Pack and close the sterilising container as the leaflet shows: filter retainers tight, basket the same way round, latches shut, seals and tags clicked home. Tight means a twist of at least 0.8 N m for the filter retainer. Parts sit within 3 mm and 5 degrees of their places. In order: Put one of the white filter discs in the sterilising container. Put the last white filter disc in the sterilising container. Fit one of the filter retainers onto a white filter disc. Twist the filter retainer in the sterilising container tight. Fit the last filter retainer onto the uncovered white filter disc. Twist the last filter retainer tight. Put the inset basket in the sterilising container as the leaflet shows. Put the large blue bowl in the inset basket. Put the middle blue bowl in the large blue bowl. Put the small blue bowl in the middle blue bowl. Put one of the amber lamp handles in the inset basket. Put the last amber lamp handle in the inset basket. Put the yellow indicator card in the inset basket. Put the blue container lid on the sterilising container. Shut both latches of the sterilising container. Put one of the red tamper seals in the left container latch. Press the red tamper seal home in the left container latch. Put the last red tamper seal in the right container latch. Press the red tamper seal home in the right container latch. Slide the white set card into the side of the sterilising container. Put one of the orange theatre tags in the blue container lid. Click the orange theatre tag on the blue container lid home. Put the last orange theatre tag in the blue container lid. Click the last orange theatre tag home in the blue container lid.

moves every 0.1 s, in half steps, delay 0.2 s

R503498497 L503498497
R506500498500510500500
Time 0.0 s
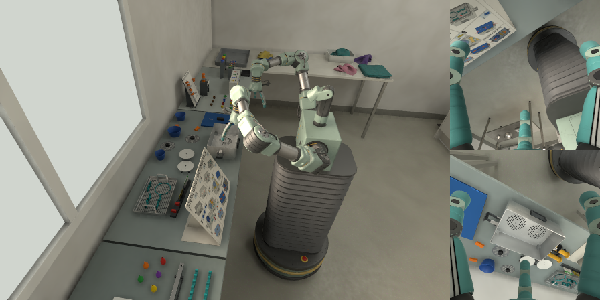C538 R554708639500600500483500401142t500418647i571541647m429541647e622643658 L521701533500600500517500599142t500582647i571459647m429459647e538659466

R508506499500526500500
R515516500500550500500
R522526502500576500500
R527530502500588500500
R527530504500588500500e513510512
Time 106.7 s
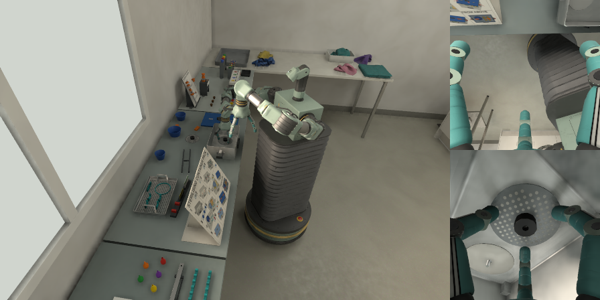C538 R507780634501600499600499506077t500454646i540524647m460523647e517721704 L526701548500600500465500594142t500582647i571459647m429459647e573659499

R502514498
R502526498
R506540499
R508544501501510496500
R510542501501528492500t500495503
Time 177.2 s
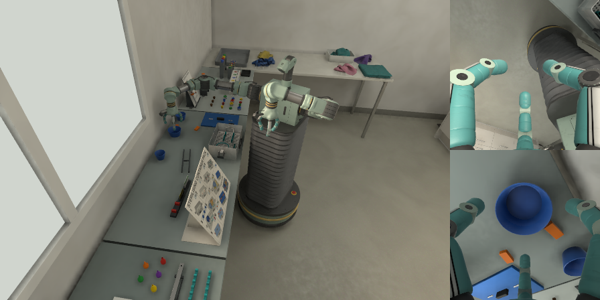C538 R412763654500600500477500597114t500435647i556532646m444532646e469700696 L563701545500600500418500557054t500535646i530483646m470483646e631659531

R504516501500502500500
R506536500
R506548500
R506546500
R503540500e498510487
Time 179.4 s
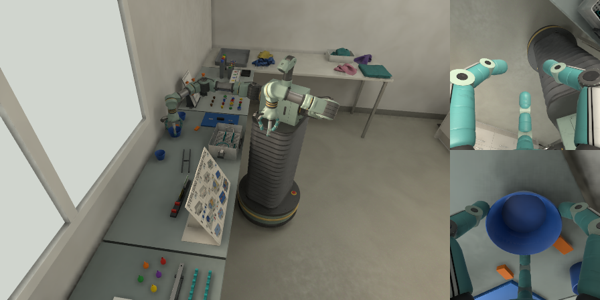C538 R412775653500600500478500598095t500443647i548527647m453527647e469703695 L563701545500600500418500557054t500535646i530483646m470483646e631659531

hold
Rt500507500
hold
R503494500
R503478500
R503460500
R504438501
R504426501
R504426501
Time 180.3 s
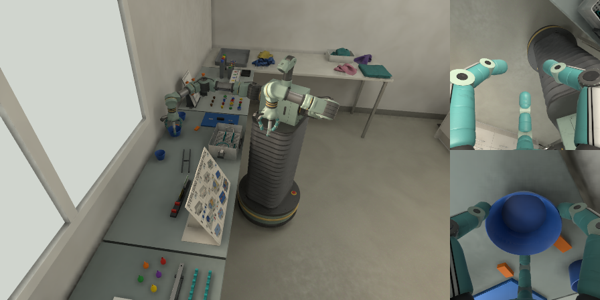C538 R412773653500600500478500598092t500444647i546526646m454526646e469702695 L563701545500600500418500557054t500535646i530483646m470483646e631659531

R503436500
R503458500
R503478500
hold
hold
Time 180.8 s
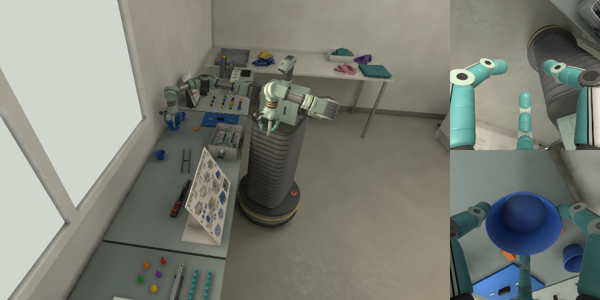C538 R412759653500600500478500598092t500444647i546526646m454526646e469698696 L564701545500600500418500557054t500535646i530483646m470483646e631659531

R522480491500496500500
R547462478500490500500
R579438462500484500500
R601422449500478500500
R617418442500474500500
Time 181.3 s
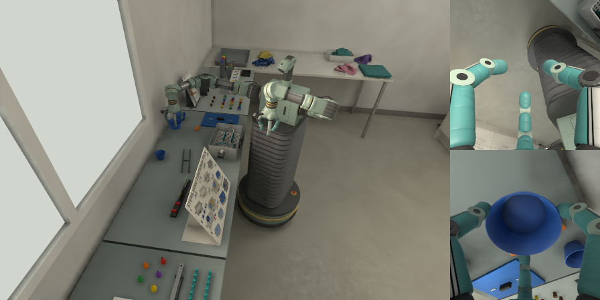C538 R417755651500600500475500597092t500444647i546526646m454526646e470697697 L563701545500600500418500557054t500535646i530483646m470483646e631659531

R626424437500472500500
R632438434499474499500
R636452432500474497500
R640468431500474497500e495476473
R643482428501472499500
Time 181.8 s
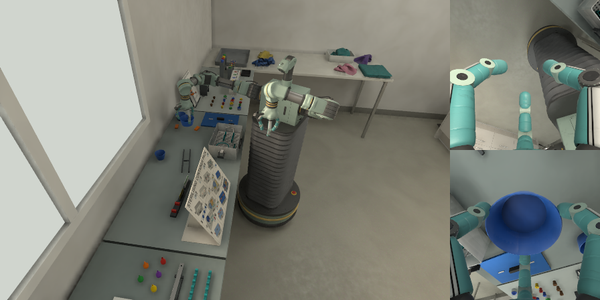C538 R442740638499600499457500590092t500444647i546526646m454526646e472694702 L564701545500600500418500557054t500535646i530483646m470483646e631659531

R643496428500472500500
R644506426499474499500
R643514428500474497500
R642520429500474497500
R637524431500474497500
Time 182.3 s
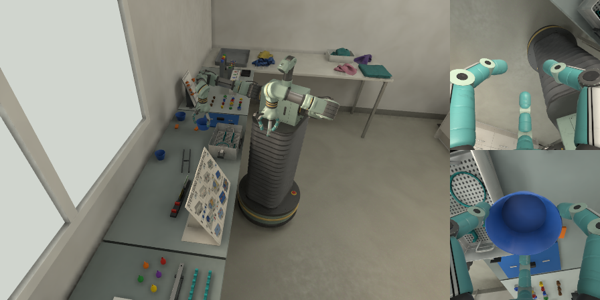C538 R472738622499600500439500580092t500444647i546526646m454526646e470689694 L564701545500600500418500557054t500535646i530483646m470483646e631659532

R628526436499476499500
R603522448499482499500
R575516463499486499500
R543508480
hold
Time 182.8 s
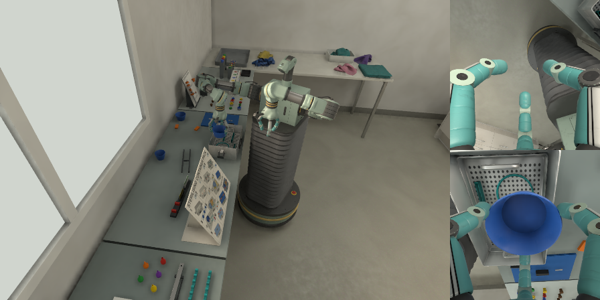C538 R498744609499600500427499568092t500444647i546526646m454526646e467687673 L564701545500600500418500557054t500535646i530483646m470483646e630659532

hold
hold
Ri490496500
hold
hold
R501522501
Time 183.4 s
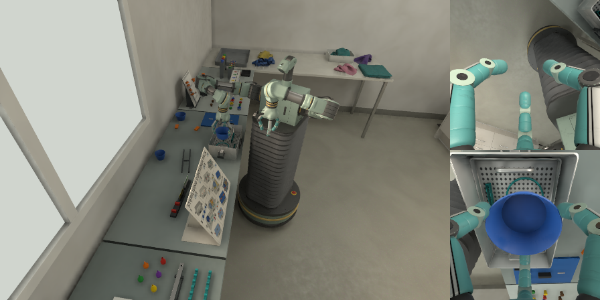C538 R502745607500600500425500566092t500444647i546526646m454526646e467688668 L563701545500600500418500557054t500535646i530483646m470483646e630659532

R500550500
R499578501501500499500e494538495
R499590499e494544492
R500582500e494542495
R503564500e497534492
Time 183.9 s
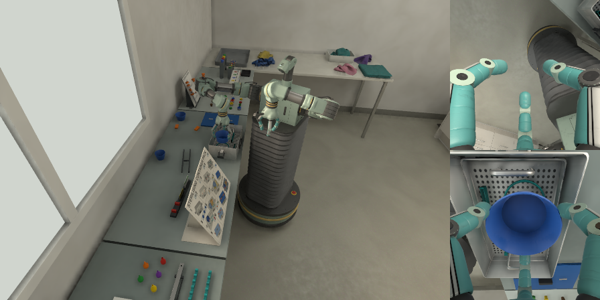C538 R501754607500600500425500566092t500444647i546527647m454526646e467691668 L564701545500600500418500557054t500535646i530483646m470483646e630659532

R504542501
R504528501
R503514503
hold
R501500501
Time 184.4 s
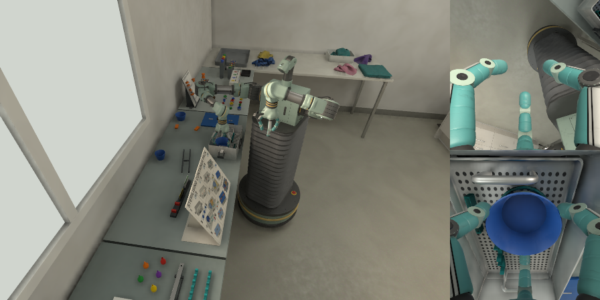C538 R501766607501600500425500566092t500444647i546527647m454526646e466698667 L564701545500600500418500557054t500535646i530483646m470483646e630659532

R503498500
hold
Rt500505500i492497500m508496500
Rt500502500i497499500m503499500
Rt500499500i501500500m499500500
Rt500498500i502501500m498501500
Rt500496500i503502500m497501500
Rt500496500i504502500m497502500
Rt500495500i505503500m494504500
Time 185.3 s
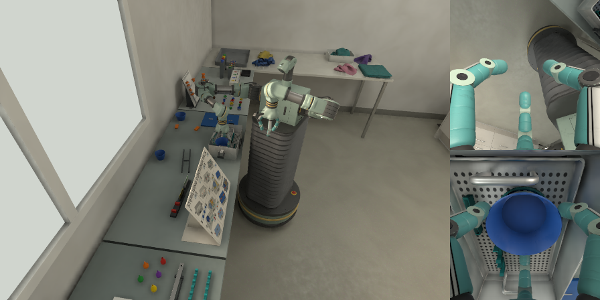C538 R501767607501600500425500566095t500443647i548527647m452527646e466699667 L564701545500600500418500557054t500535646i530483646m470483646e630659532

Rt500497500
Rt500499500m497502500
hold
R501494501
R501480501
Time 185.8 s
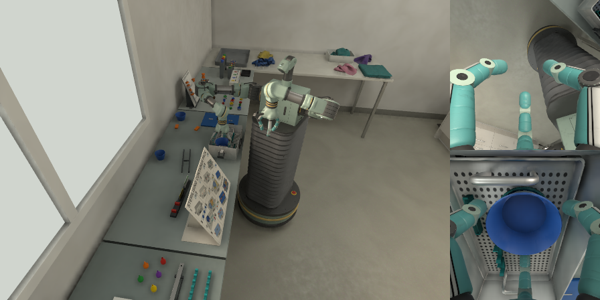C538 R501767607501600500425500566107t500438647i553530647m446531647e466699667 L564701545500600500418500557054t500535646i530483646m470483646e630659532

R501460501
R503428500
R503404500
R503404500
R504422501
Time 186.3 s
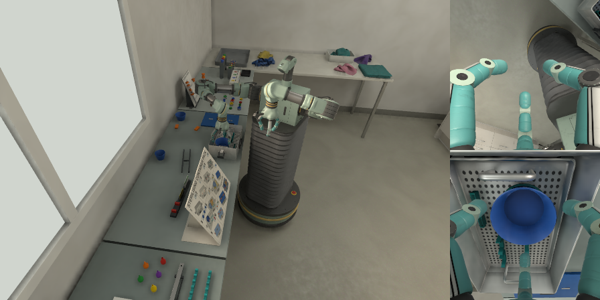C538 R501759607501600500425501566107t500438647i553530647m446531647e466696667 L563701545500600500418500557054t500535646i530483646m470483646e630659532

R504452501
hold
R501492501
hold
hold
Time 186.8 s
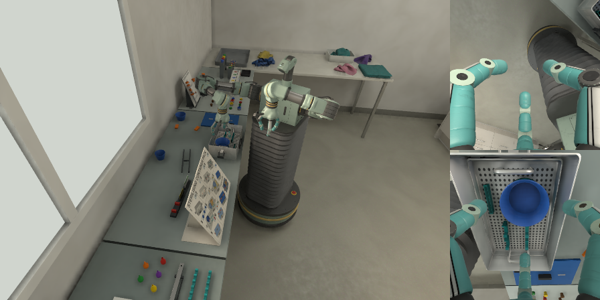C538 R501747607501600500425500566107t500438647i553530647m446531647e467688668 L564701545500600500418500557054t500535646i530483646m470483646e630659532

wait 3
R501498501
hold
hold
R491500516500514500500t500504500i498499500m503498500
R474502534500532500500t500512500i488493500m513493500
R451506561500556500500t500504500i497498500m503498500
R433510585500578500500t500511500i487492500m513493500
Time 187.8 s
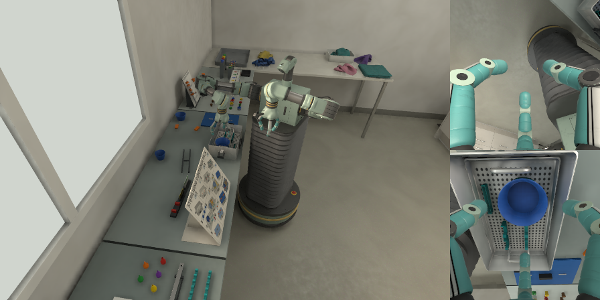C538 R500747608501600500428500569104t500440647i552530647m448530647e467689669 L564701545500600500418500557054t500535646i530483646m470483646e630659532

R418512604501594501500t500496500i504502500m496502500
R411514611501602501500
R408514614501604501500t500494500
R408514614501604501500
R410514615501604501500
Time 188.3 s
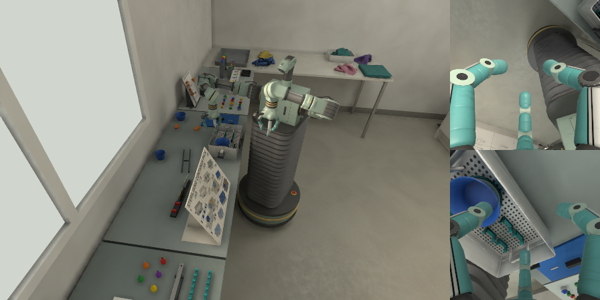C538 R483750628501600500483500598095t500444647i548527647m452527647e469695693 L563701545500600500418500557054t500535646i530483646m470483646e630659532

R410512612501606501500
R408512614501606501500
R408512614501606501500
R410514615501604501500
R408514614501604501500e537522548
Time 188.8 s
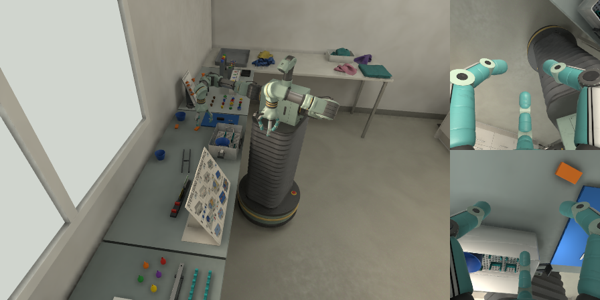C538 R463754652501600499559500581099t500443647i550528647m450528647e479704718 L564701545500600500418500557054t500535646i530483646m470483646e631659531

R408514614501604501500e530522536
R408514614501604501500e521520525
R408514614501606501500
R408514614501606501500
R408512614501604501500
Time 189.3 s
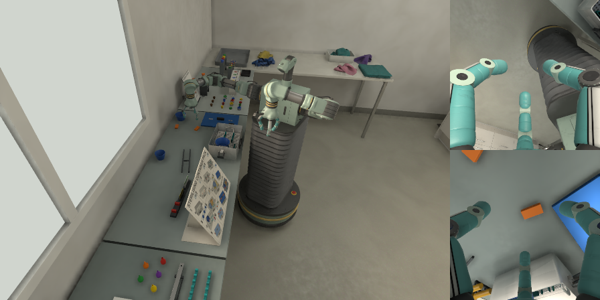C538 R442757677501600499599499515099t500443647i550528647m450528647e487709730 L563701545500600500418500557054t500535646i530483646m470483646e631659531

R411512611501602501500
R420510601503592500500
R431508586503578500500
R447504563501558501500
R463502542503540503500
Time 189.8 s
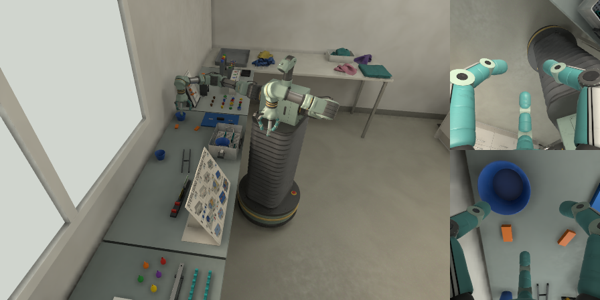C538 R422761701502600499581498442099t500443647i550528647m450528647e487709730 L563701545500600500418500557054t500535646i530483646m470483646e631659531

R482498522503522503500
R495496509501510501500
hold
hold
hold
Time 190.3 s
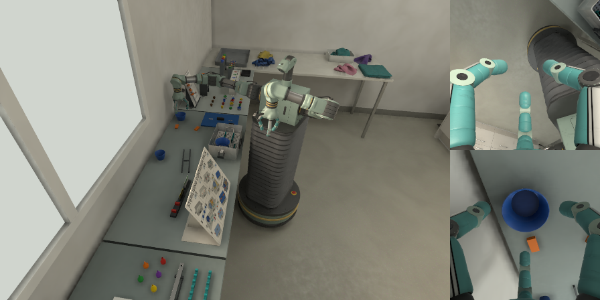C538 R416762708501600500565499424099t500443647i550528647m450528647e484707726 L564701545500600500418500557054t500535646i530483646m470483646e631659531

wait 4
R504514498500500503500
R504534498e501512499
R504546498
R504544498
R503538500
R504532501
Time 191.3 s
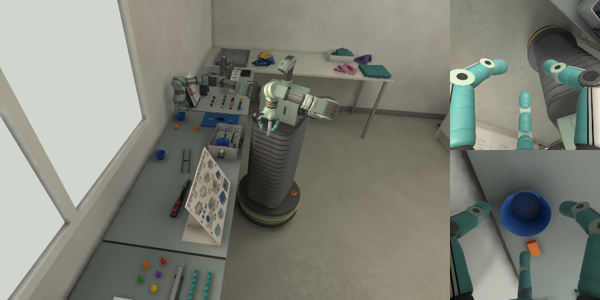C538 R416767708500600500565500424099t500443647i550528647m450528647e484709727 L564701545500600500418500557054t500535646i530483646m470483646e631659531

R504520501
hold
R503500500
hold
hold
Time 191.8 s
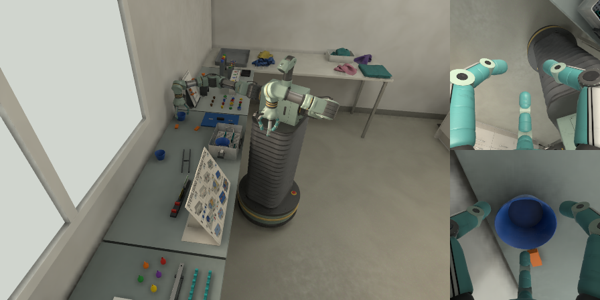C538 R416774708500600500565500424099t500443647i550528647m450528647e484709727 L563701545500600500418500557054t500535646i530483646m470483646e631659531

Rt500505500i497499500m504498500
Rt500512500i490495500m510494500
Rt500511500
Rt500502500i497498500m503498500
Rt500506499i492495499m508496499
Rt500509498i489493498m511494498
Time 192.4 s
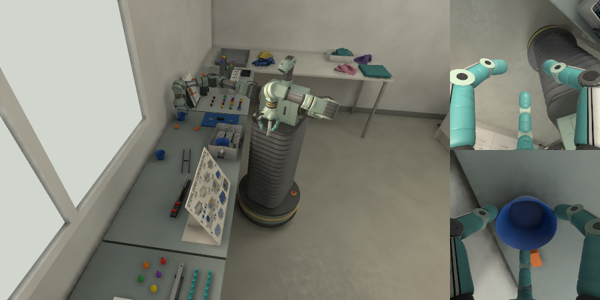C538 R416774708500600500565500424082t500451647i543525647m457524647e484709726 L563701545500600500418500557054t500535646i530483646m470483646e631659531

hold
Rt500510499i488493498m512493498
R504492501
R504478501
R504460501
R503440500
R503426500
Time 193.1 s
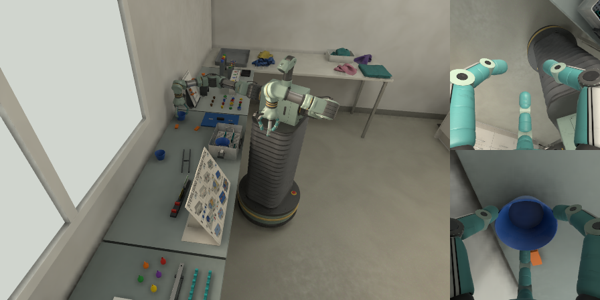C538 R416772708500600500565500424078t500454646i542524646m459523646e484709727 L563701545500600500418500557054t500535646i530483646m470483646e631659531

R504426498
R506436500
R504460501
hold
R503492500
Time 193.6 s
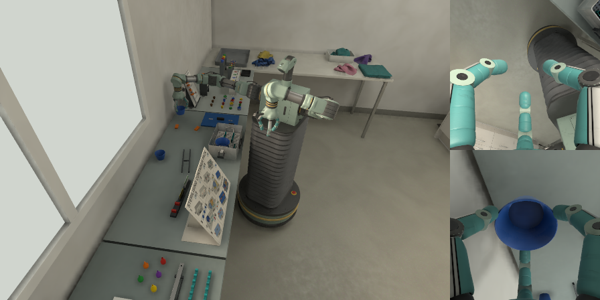C538 R416759708500600500565500424078t500454646i542524646m459523646e484707727 L564701545500600500418500557054t500535646i530483646m470483646e631659531

hold
hold
R516484485500494500500
R533470465500486500500i487494498
R556452440500478500500
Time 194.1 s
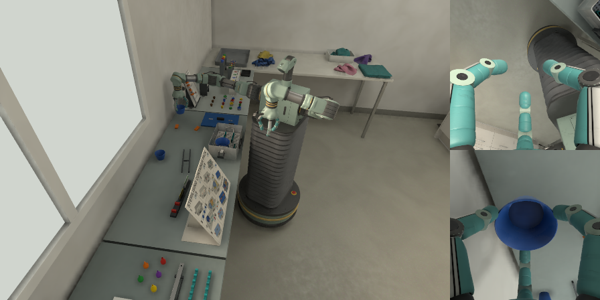C538 R416758708500600500565500424078t500454646i542524646m459523646e484707726 L563701545500600500418500557054t500535646i530483646m470483646e631659531

R572440419500470500500
R583434408500466500500
R588432402500464500500
R591438399499464499500
R592446395499464499500
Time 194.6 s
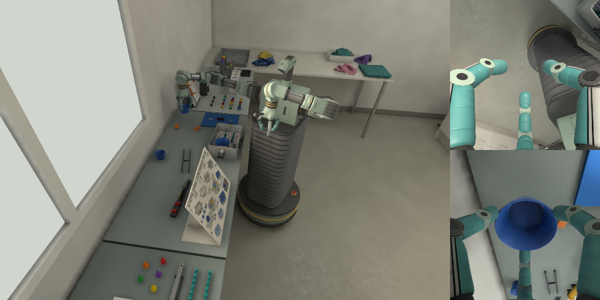C538 R429747693499600500579501438078t500454647i541524646m459523646e487707729 L564701545500600500418500557054t500535646i530483646m470483646e631659531

R595456392499462499500
R596466390499462499500
R599476390500462500500
R599484387500462497500
R599490387500464497500
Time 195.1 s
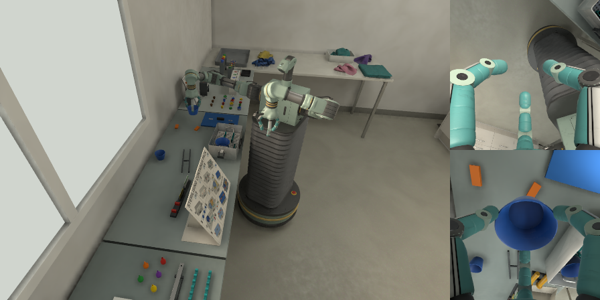C538 R449737669499600500593501462078t500454647i541524646m459523646e484704726 L563701545500600500418500557054t500535646i530483646m470483646e631659532

R599496387500464497500
R598500389499464499500
R598504389499464499500
R599508390499464499500e458484395
R599512390499464499500e461482383
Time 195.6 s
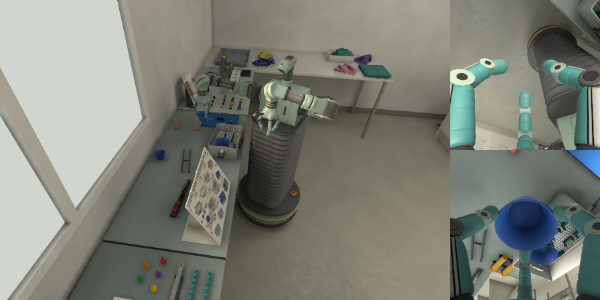C538 R470737645500600500599500489078t500454647i541524646m459523646e476701713 L563701545500600500418500557054t500535646i530483646m470483646e631659532

R599516390499462499500e465488373
R596520390499464499500
R592520395500466500500
R583520405500468500500
R568514427499474499500
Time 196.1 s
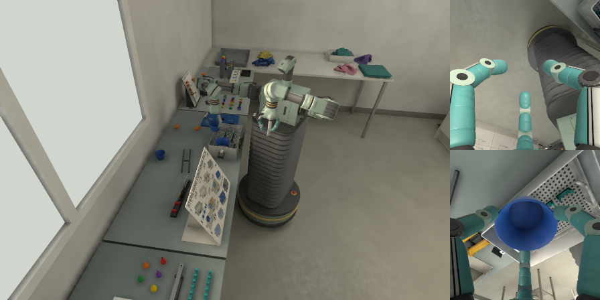C538 R490740620500600500599500517078t500454647i541524646m459523646e467698687 L564701545500600500418500557054t500535646i530483646m470483646e631659532

R549510450499482499500
R527504473
hold
R504498498
hold
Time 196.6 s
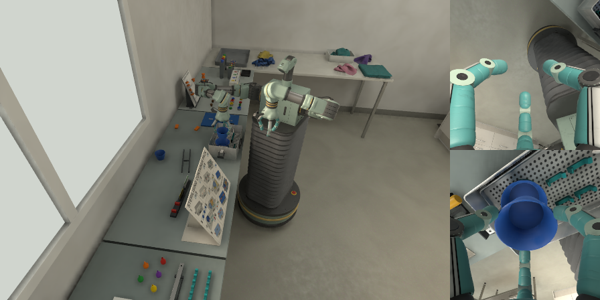C538 R502744607500600500595500531078t500454647i541524646m459523646e466699666 L564701545500600500418500557054t500535646i530483646m470483646e630659532

hold
R501520499i488493498m513494498
R499544499499500501500
R499572499
R499582499
R500572500
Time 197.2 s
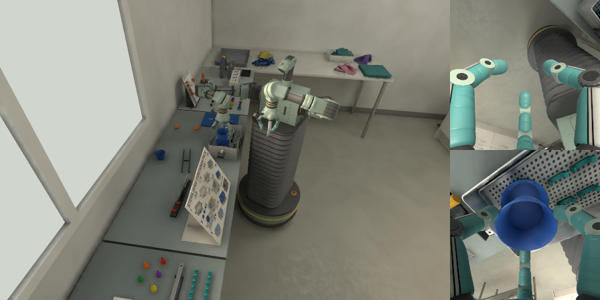C538 R502747607500600500595500532078t500454647i541524646m459524646e466701666 L564701545500600500418500557054t500535646i530483646m470483646e630659532

R500554500
R501536501
R503526500
R504514501
hold
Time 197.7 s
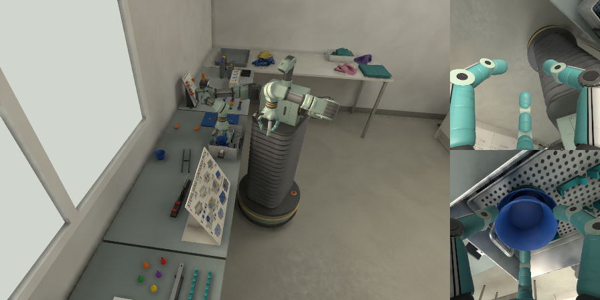C538 R501762606500600500595500532078t500454647i541524646m459524646e466709667 L563701545500600500418500557054t500535646i530483646m470483646e630659532

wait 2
Rt500505500i494497500m506497500
Rt500501500i500500501m500500501
Rt500499500i501501500m499501500
Rt500497500i502501500m498501500
R501500501t500496500i503502500m497502500
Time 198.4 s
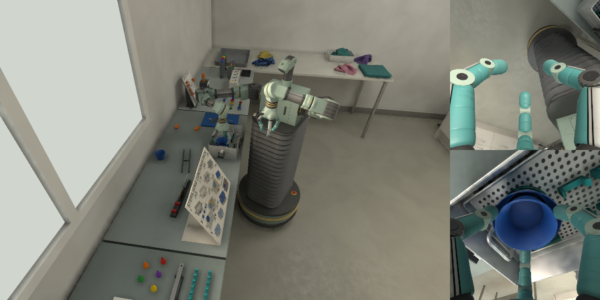C538 R501763606500600500595500532080t500453647i543525647m458524647e466710667 L564701545500600500418500557054t500535646i530483646m470483646e630659531

Rt500493500i505503500m495503500
Rt500495500i504502500
Rm497501500
hold
Ri499500500
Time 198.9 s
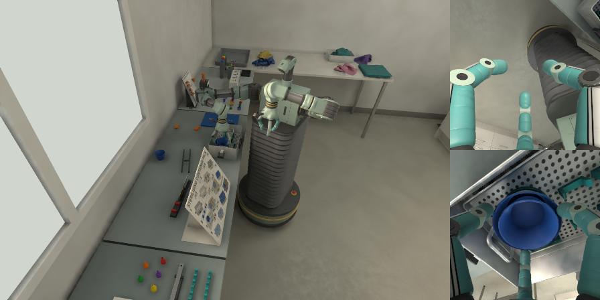C538 R501764606500600500595500532093t500446647i547527647m453527647e466710667 L563701545500600500418500557054t500535646i530483646m470483646e630659531

Ri499500500
hold
R503490500
R503476500
R503452500
R501426501
R503416503
R504424501
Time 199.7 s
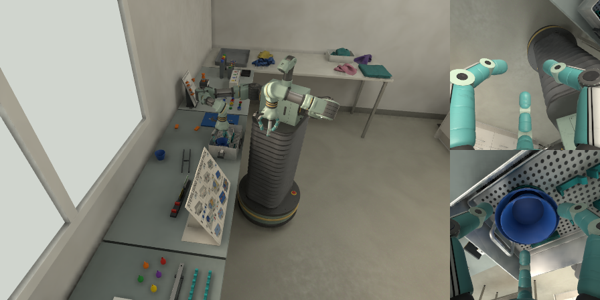C538 R501759606500600499595501531093t500446647i547527647m453527647e466709667 L563701545500600500418500557054t500535646i530483646m470483646e630659532

R504446501
hold
hold
hold
hold
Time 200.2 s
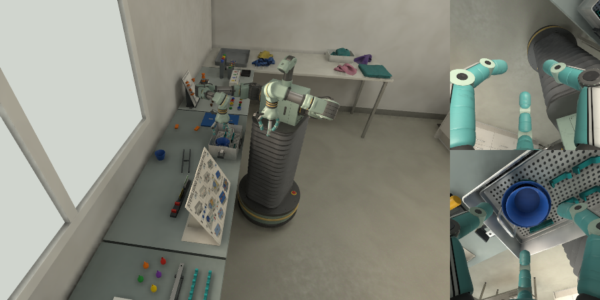C538 R501747607500600499595501531093t500446647i547527647m453527647e466701666 L564701545500600500418500557054t500535646i530483646m470483646e630659532

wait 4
R501518501t500498500i502501500m499501500
R503538500
R503558500
R503564500
R501556501
R501544501
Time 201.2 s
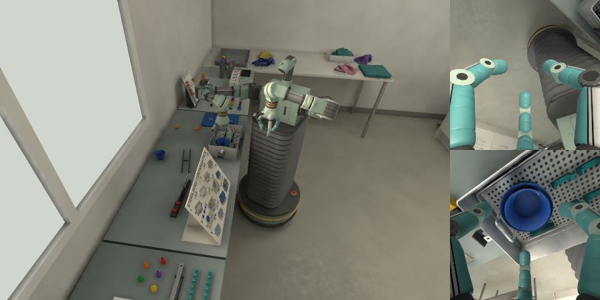C538 R501753606500600500595500532095t500444647i548528647m452528647e466704666 L564701545500600500418500557054t500535646i530483646m470483646e630659532

R503532500
R504524501
hold
R503504500
hold
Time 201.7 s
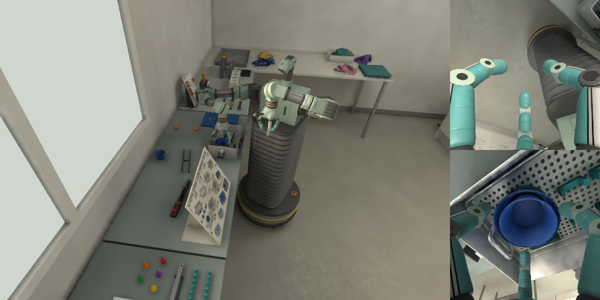C538 R501763606500600500595500532096t500444647i548528647m452528647e466710667 L564701545500600500418500557054t500535646i530483646m470483646e630659532

hold
hold
Rt500505500i493496500m504497500
Ri491495500
Ri496497500m504497500
Rt500503500i496497500m504498500
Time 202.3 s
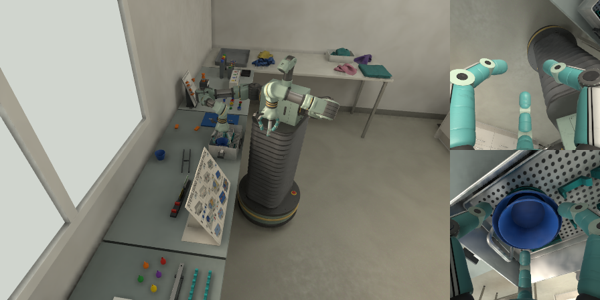C538 R501764606500600500595500532091t500446647i546527647m453527647e466710667 L564701545500600500418500557054t500535646i530483646m470483646e630659532

Rt500504500m505498500
Rt500504500
Rt500501500m502499500
R501498501t500503499i492496499m507496499
Rt500507499i487493498m512493498
Rt500510498i484491497m516491497
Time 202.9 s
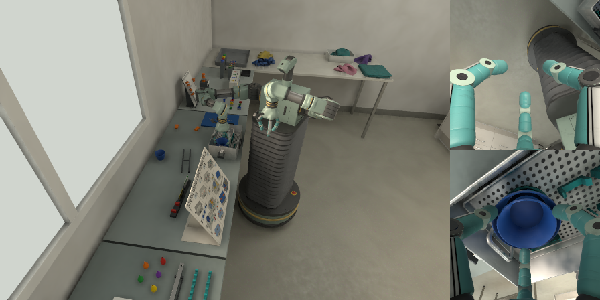C538 R501764606500600500595500532081t500452647i543524647m457524647e466710667 L564701545500600500418500557054t500535646i530483646m470483646e630659532

hold
Rt500502500i488495499m511496499
Rt500497501i491498499m508498499
Rt500495501i493499500m506499500
Rt500495501i495500500m505500500
